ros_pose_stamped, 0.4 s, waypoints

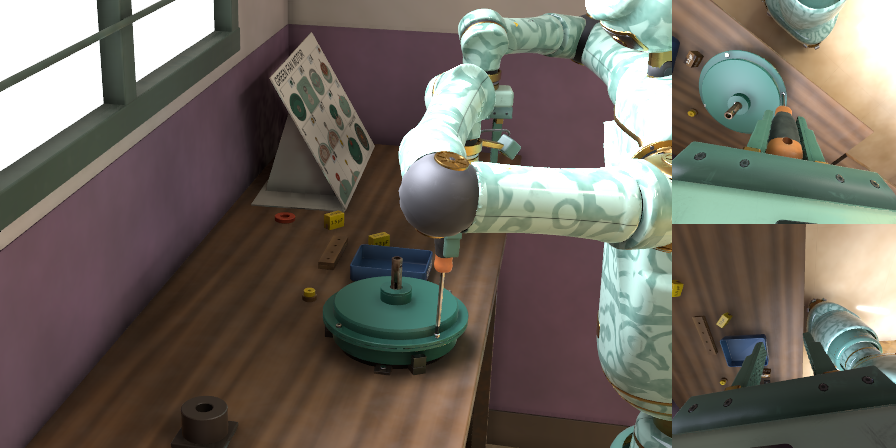R 381 -310 191, 0 0 -100, -99 -17 0, 52. L 381 119 201, 3 1 -100, -38 92 0, 31. Base. Camera 242 1558 801, 19 -91 -37, -98 -21 1
right_pose: {position: {x: 0.3810, y: -0.3103, z: 0.1913}, orientation: {x: -0.764, y: 0.645, z: 0.000, w: 0.001}}
right_gripper: {position: 0.0523}
left_pose: {position: {x: 0.3812, y: 0.1189, z: 0.2010}, orientation: {x: -0.196, y: 0.980, z: 0.001, w: 0.017}}
left_gripper: {position: 0.0315}
base: {forward: 0.0000, left: 0.0000, turn_left: 0.000}

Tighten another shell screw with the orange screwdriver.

right_pose: {position: {x: 0.3809, y: -0.3103, z: 0.1912}, orientation: {x: -0.764, y: 0.645, z: 0.000, w: 0.001}}
left_pose: {position: {x: 0.3845, y: 0.1204, z: 0.1976}, orientation: {x: 0.298, y: 0.955, z: 0.006, w: 0.006}}
left_gripper: {position: 0.0226}
base: {forward: -0.0002, left: 0.0000, turn_left: 0.000}
